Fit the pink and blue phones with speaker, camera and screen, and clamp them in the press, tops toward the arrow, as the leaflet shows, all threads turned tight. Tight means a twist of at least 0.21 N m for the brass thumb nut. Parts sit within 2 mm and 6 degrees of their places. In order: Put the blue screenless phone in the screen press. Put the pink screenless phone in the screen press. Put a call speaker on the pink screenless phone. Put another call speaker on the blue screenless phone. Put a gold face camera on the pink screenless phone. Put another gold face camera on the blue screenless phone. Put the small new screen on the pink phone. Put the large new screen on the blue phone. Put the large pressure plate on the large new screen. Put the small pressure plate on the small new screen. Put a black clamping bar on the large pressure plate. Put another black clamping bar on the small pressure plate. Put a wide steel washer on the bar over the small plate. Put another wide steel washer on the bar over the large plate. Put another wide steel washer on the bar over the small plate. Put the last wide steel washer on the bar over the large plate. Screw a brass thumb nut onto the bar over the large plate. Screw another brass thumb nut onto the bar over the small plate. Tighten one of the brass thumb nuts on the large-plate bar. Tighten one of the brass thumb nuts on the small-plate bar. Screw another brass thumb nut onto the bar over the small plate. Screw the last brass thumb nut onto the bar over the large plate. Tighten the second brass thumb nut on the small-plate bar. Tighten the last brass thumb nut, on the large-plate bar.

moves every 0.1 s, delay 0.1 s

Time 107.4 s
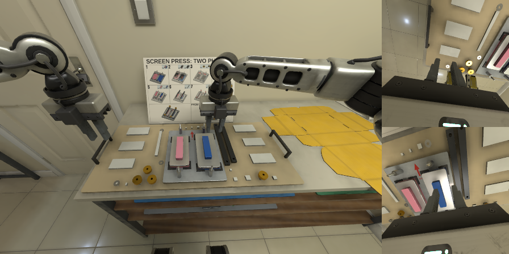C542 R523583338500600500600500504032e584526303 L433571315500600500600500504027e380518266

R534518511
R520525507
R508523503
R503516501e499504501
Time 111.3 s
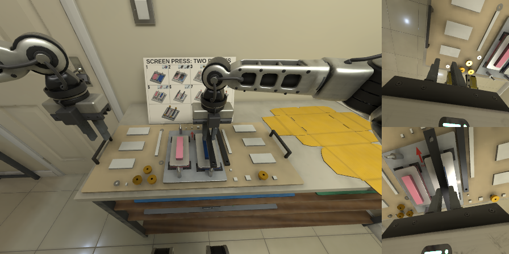C542 R514584327500600500600500504017e582526303 L433571315500600500600500504027e380518266

hold
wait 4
R500501500
R500503500
R500505500
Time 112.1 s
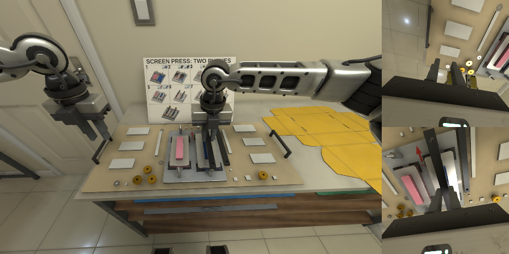C542 R513585327500600500600500504017e582526303 L433571315500600500600500504027e380518266

R500505500
R500505500
R500505500
R500506500
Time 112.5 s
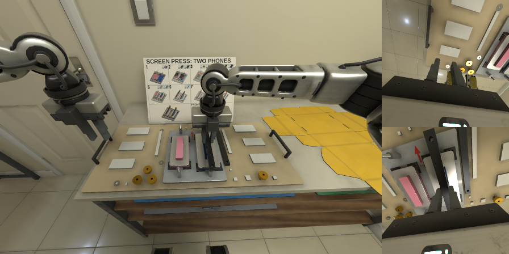C542 R513587327500600500600500504017e581527304 L433571315500600500600500504027e380518266

R500506500
R500505500
R500505500
R500506500
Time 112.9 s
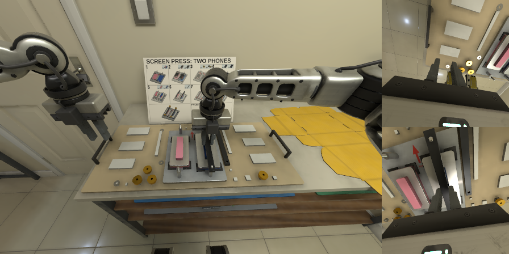C542 R513590327500600500600500504017e581528304 L433571315500600500600500504027e380518266

R500506500
R500504500
hold
hold
R500500500
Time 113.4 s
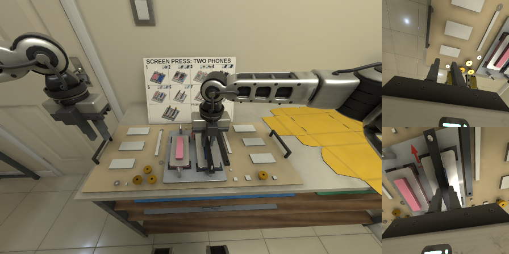C542 R513592327500600500600500504017e581529304 L433571315500600500600500504027e380518266

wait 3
R500500500500500500510
R500500500500500500509
hold
hold
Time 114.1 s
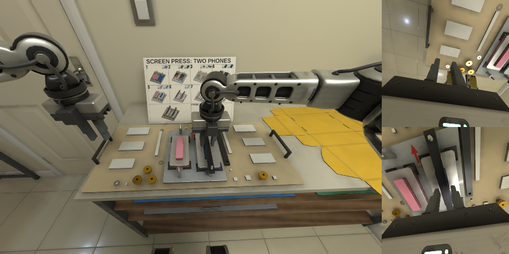C542 R513592327500600500600500504026e581529304 L433571315500600500600500504027e380518266

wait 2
R500493500 L503505491500498500500
R501485501 L507511481500495500500
R504480503 L512518470500492500500
R509481507 L515524464500491500500
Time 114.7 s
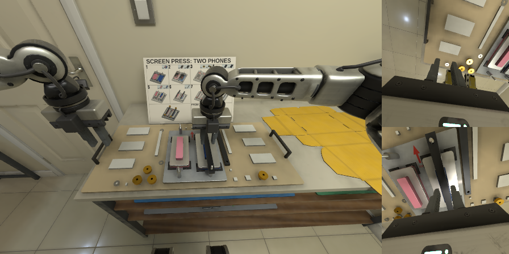C542 R514588327500600500600500504026e582528304 L435574310500600500600500509027e379519265

R517486513 L514531466500491500500
R524491519 L511535473500493500500
R527498522 L507534484500496499500
R526504521500499500500 L503530492e501507502
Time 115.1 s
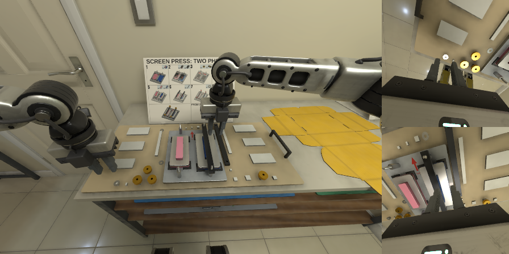C542 R522582334500600500600500504026e586526302 L440588297500600500598500521027e377524263

R520512516 L501523497
R514517511 L500515500500500500500
R508520506 L500507500
R504521503 L500502500
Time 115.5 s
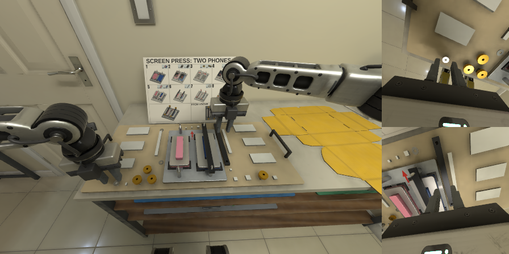C542 R529587340500600500600500505026e589528300 L441596295500600500598500522027e377526263

R502518501 L500500500
R501513500
R500507500
R499503500
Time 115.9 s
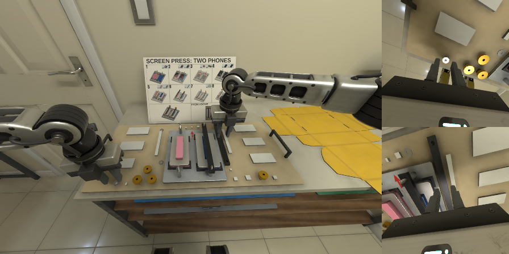C542 R530594340500600500600500505026e590532300 L441596295500600500598500521027e377526264

hold
R500500500
hold
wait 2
R500490501
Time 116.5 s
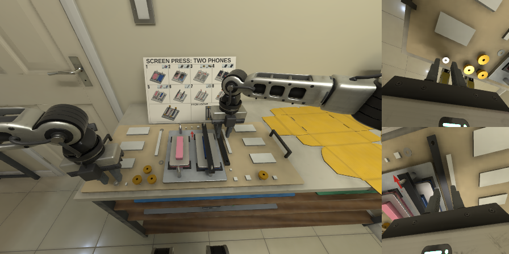C542 R530594340500600500600500505026e590532300 L441596295500600500598500521027e377526264

R500480504
R499473516
R497474529
R496487542
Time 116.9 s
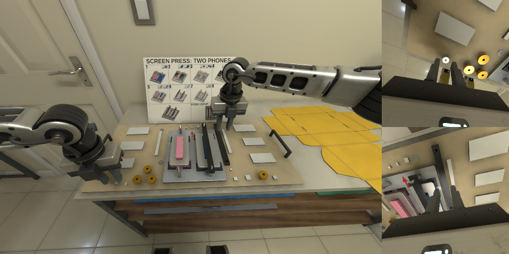C542 R530586345500600500600500505026e588529301 L441596296500600500598500521027e377526264

R497504546500499500500
R498523535
R499535521e482513506
R500537509e492514503
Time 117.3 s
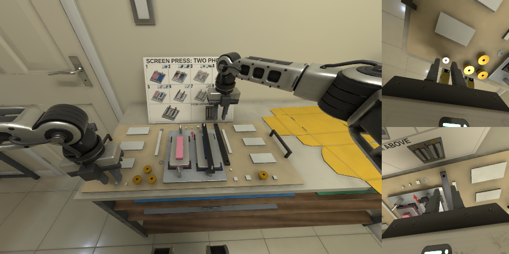C542 R528589361500600499600500506026e576531306 L441596295500600500598500521027e378526264

R500530503
R500522500
R500516500
R500508500
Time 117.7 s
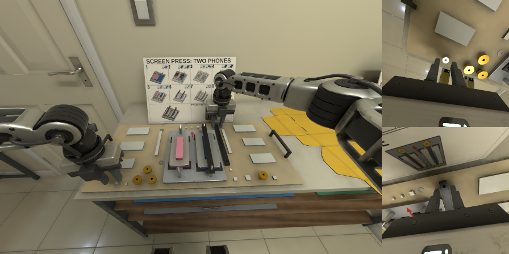C542 R528601362500600500600500506026e573536307 L441596295500600500598500521027e377526264

hold
hold
R500500500500500500474
hold
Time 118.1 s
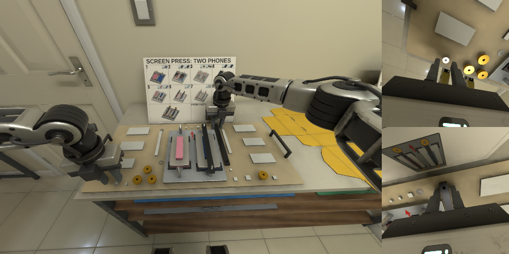C542 R528603362500600500600500506024e573537307 L441596295500600500598500521027e377526264

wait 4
R502500500
R504500500
R506500500
R505499500
